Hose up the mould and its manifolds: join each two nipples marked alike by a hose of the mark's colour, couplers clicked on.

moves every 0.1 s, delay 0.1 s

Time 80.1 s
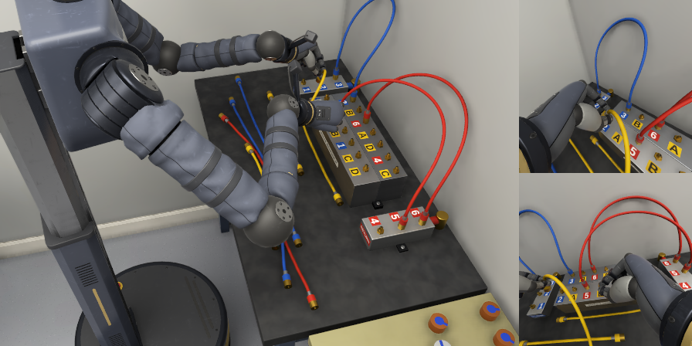C546 R545708504510565576599497488000t514539625i518550625m506544573r490540565l479539558e504681390 L545707545557582496473514405000t513464624i516443626m507455563r490457556l478458551e435696545

R526510515510504500500e496510516 L543510492490492488500
R525514521509504500500e495513524 L545514494492492489500
R520521522507503500500e493514527 L539520495493494491500e527484483
R514525520505502500500e491513526 L530524497495496494500e523482493
R507523514503501500500e491511520 L517523500498498497500e516485500
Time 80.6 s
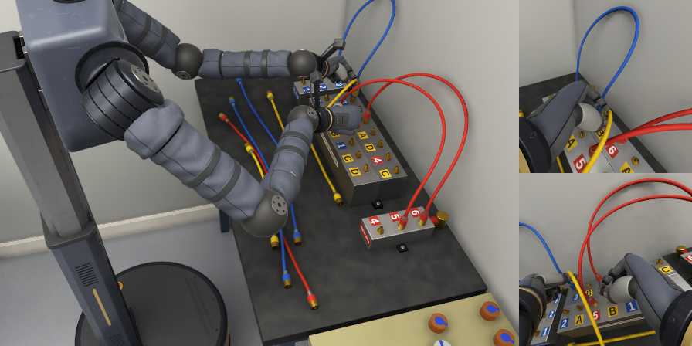C546 R558716514514552584599501483000t514539625i518550625m506544573r490540565l479539558e501687400 L569715541573568492488501401000t513464624i516443626m507455563r490457556l478458551e450690532

R502518507e493508512 L507518501499499499500e509490503
R500510502e496505505 L501510501e504495503
R499503500e498502502 Lt503489497i502510497r500500499
L500500500t502492498i501507498
Lt502493498i501506498m500501502r500501501l501500501
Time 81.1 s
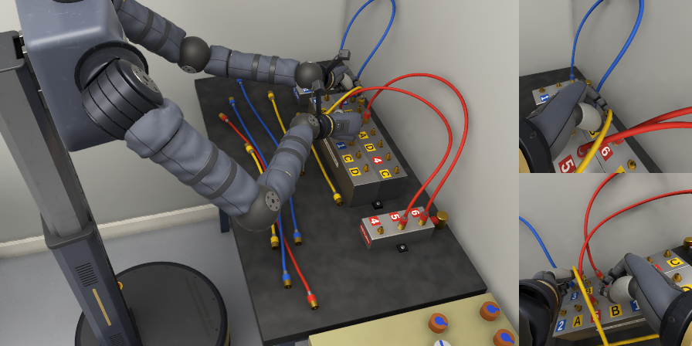C546 R560723517515550585598501482000t514539625i518550625m506544573r490540565l479539558e498691406 L572721541574567492490500401000t513464624i516443626m507455563r490457556l478458551e454685533

R500500500 Lm499501503r500501502l501501502
Lr500501503
Lm500500502l500501502
hold
hold
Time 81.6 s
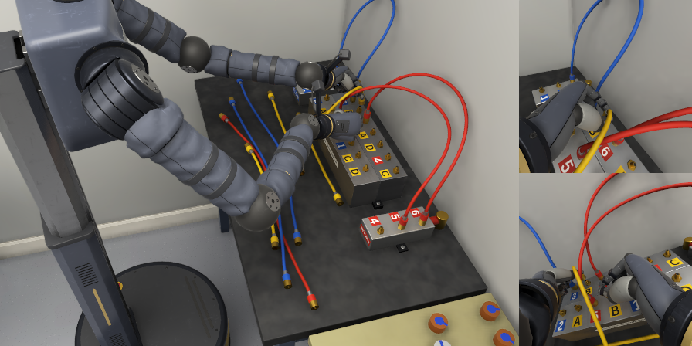C546 R560723517515550585598501482000t514539625i518550625m506544573r490540565l479539558e498691406 L572722541574567492490500401000t513464624i516442626m506456566r490458559l478460553e455685532

hold
hold
hold
hold
hold
